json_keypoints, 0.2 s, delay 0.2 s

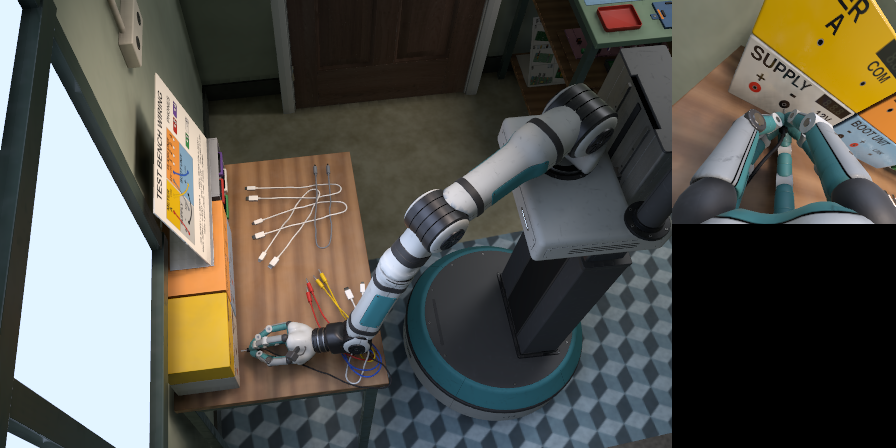R 771 230 822, 96 -7 -26, -15 -95 -29, 5, tips 0 -10 147, 9 -2 147, 6 8 147, -6 10 147, -11 -4 147. Base. Camera 628 781 2360, -5 -49 -87, -99 11 0
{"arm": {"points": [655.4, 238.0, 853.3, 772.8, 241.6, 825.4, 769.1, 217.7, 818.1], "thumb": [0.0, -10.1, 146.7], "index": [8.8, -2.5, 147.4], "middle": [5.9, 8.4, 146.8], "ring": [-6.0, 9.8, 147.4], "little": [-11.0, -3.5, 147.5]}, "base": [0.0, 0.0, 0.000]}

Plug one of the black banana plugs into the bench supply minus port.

{"arm": {"points": [662.9, 234.8, 853.2, 779.9, 238.9, 825.0, 777.5, 220.0, 819.1], "thumb": [0.0, 2.9, 138.7], "index": [-11.3, 4.1, 133.4], "middle": [-5.1, -7.3, 133.9], "ring": [5.7, -8.2, 133.6], "little": [9.6, 2.9, 134.4]}}
